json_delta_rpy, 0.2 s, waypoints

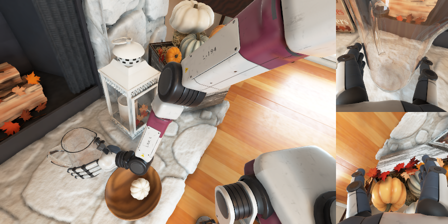R 637 5 693, 0 0 -100, 0 100 0, 126, tips 0 -75 145, 23 74 147, 0 74 147, -23 74 147. L 444 650 341, 39 87 -30, 91 -41 0, 126, tips 0 76 145, 23 -74 147, 0 -74 147, -23 -74 146. Camera 92 468 962, 64 -22 -74, -20 -97 11

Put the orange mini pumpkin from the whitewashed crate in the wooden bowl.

{"right": {"position": {"x": 0.0, "y": -24.7, "z": 0.0}, "rotation": {"roll": 0.1, "pitch": 0.0, "yaw": 0.0}}, "left": {"position": {"x": -7.6, "y": -16.6, "z": 9.0}, "rotation": {"roll": 0.2, "pitch": -0.1, "yaw": 0.0}, "thumb": {"thumb_x": 0.0, "thumb_y": -0.1, "thumb_z": 0.1}, "index": {"index_x": 0.0, "index_y": 0.2, "index_z": 0.1}, "middle": {"middle_x": 0.0, "middle_y": 0.1, "middle_z": 0.1}, "ring": {"ring_x": 0.0, "ring_y": 0.1, "ring_z": 0.1}}}
